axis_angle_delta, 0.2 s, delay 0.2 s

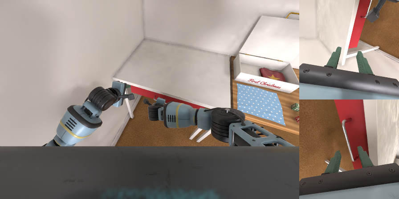R 573 -85 74, 69 -28 -67, 62 -25 74, 46. L 543 121 249, 71 -28 -64, -60 24 -76, 42. Base. Head 0 55. Camera 144 0 736, 57 0 -82, 0 -100 0

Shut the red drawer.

right position: -4.6 -1.0 5.1; gripper: 11.0
left position: -0.1 0.1 0.2; gripper: 11.0
base: 0.0 0.0 0.0
head: 0.0 -0.1
